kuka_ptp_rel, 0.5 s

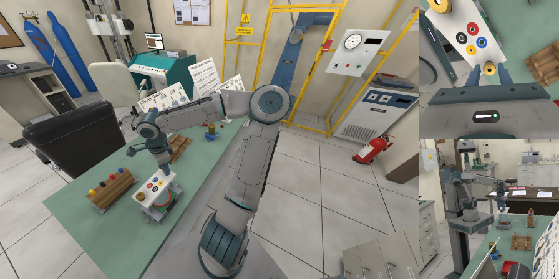R joints 70 44 105 127 -44 73 -31, 396 41 1043, 0 0 -100, 100 -6 0, 40. Torso joints 510. Base. Camera -8 101 1529, 61 -44 -66, -59 -81 0

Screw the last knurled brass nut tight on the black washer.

PTP_REL {A1 -6.17, A2 13.91, A3 5.19, A4 -0.30, A5 -8.28, A6 12.31, A7 -45.42}
SET_torso({t1 -2.0})
